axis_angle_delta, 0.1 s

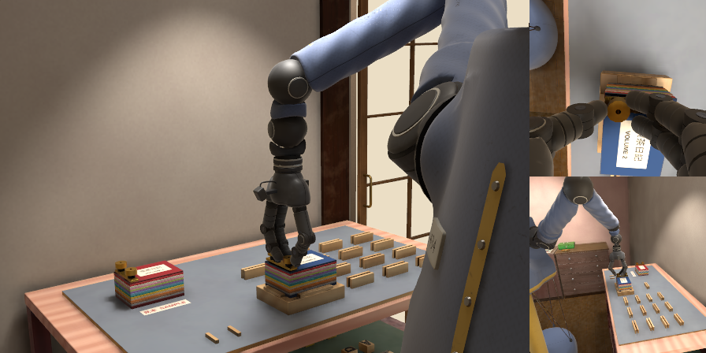R 240 -687 130, 1 0 -100, 52 -86 0, 22, tips 0 -23 176, 15 17 175, -15 27 178. Base. Camera 381 585 552, -7 -98 -20, -100 8 -2

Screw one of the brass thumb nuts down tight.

position: 0.0 0.0 1.4; rotation: 0.01 0.01 1.00 1.3; gripper: 2.0; thumb: 0.0 0.1 0.0; index: 0.0 -0.2 -0.1; middle: 0.0 -0.3 0.0
base: 0.0 0.0 0.0
